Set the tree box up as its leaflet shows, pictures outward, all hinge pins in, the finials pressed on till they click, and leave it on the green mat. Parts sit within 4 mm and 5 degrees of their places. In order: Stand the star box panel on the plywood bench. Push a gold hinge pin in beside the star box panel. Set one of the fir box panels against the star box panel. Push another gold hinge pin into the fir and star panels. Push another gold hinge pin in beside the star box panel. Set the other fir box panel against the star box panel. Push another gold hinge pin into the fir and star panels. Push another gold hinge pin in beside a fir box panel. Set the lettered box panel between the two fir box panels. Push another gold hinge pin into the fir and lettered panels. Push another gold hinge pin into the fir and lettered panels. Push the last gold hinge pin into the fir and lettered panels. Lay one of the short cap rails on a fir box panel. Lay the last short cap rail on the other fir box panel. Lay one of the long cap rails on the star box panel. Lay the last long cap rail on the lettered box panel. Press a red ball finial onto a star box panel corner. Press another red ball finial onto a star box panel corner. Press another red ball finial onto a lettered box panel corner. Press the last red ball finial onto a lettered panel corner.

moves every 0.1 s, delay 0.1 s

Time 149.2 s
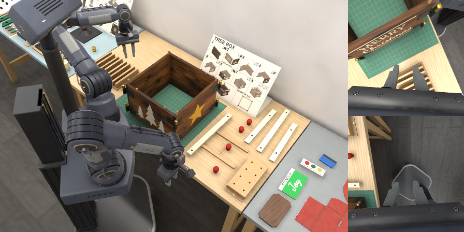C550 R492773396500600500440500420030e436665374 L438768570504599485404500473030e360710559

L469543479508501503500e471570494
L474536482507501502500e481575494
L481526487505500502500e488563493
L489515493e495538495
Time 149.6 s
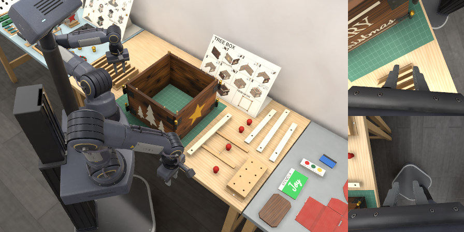C550 R492773396500600500440500420030e436665374 L424788561501600498404501473030e346745556

L496506497501500501500e498515498
Le501502501
hold
hold
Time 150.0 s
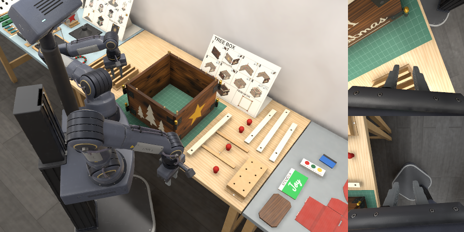C550 R492773396500600500440500420030e436665374 L422791560500600500404500473030e346749555

hold
hold
L500500500
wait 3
B501499502
B503497510
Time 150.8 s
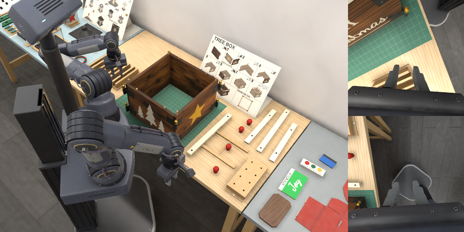C550 R492773396500600500440500420030e436665374 L422791560500600500404500473030e346749555

L500500499 B506493522
B509490534
B512486545
B515483555
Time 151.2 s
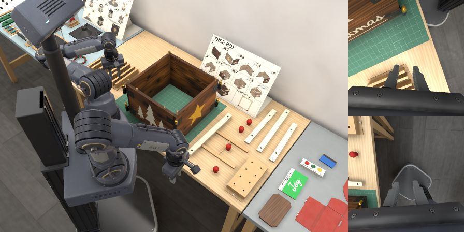C550 R498773399500600500444500417030e443665374 L418791559500600500405500467030e342749550

B517481561
B520480570
B521479574
B522477578
